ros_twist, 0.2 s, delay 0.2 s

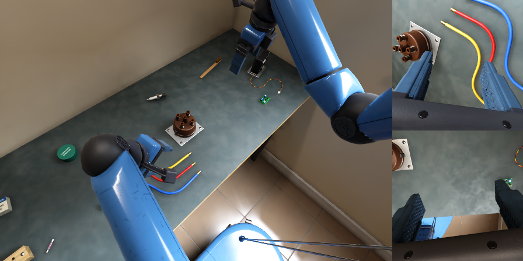R 527 -334 247, 13 -3 -99, 12 -99 4, 94. L 489 30 139, 8 -49 -87, -13 86 -50, 64. Camera 267 164 676, 35 -42 -84, -69 -72 7

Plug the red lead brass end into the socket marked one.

right_twist: {linear: {x: 0.000, y: 0.000, z: 0.000}, angular: {x: 0.00, y: 0.00, z: 0.00}}
right_gripper: {position: 0.094}
left_twist: {linear: {x: -0.045, y: -0.079, z: -0.048}, angular: {x: -0.34, y: 1.02, z: 1.31}}
left_gripper: {position: 0.060}
